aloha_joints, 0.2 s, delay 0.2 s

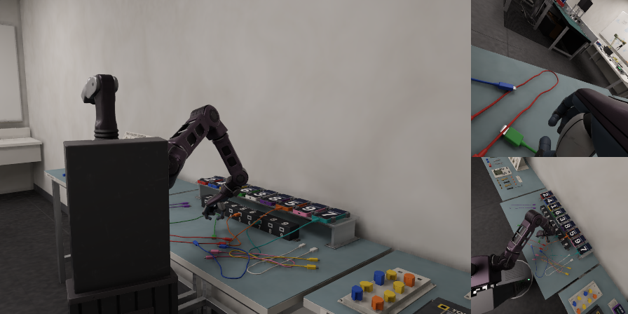R joints 134 39 126 104 55 64 9, 270 -423 65, 0 1 -100, 48 88 0, 8, tips 15 25 91, 14 55 92, 5 36 62, -8 34 55, -18 33 50. Torso joints 651. Base. Camera -1090 164 569, 88 -44 -17, -45 -90 1
[2.338, 0.681, 2.206, 1.823, 0.966, 1.110, 0.153, 0.10, 0.015, 0.025, 0.091, 0.014, 0.055, 0.092, 0.005, 0.036, 0.062, -0.008, 0.034, 0.055, -0.018, 0.033, 0.050, 0.651, 0.000, 0.000, 0.000]

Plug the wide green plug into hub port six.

[2.275, 0.736, 2.269, 1.804, 1.007, 1.061, 0.117, 0.10, 0.015, 0.024, 0.091, 0.014, 0.054, 0.092, 0.005, 0.036, 0.062, -0.008, 0.034, 0.055, -0.017, 0.033, 0.049, 0.651, 0.000, 0.000, 0.000]
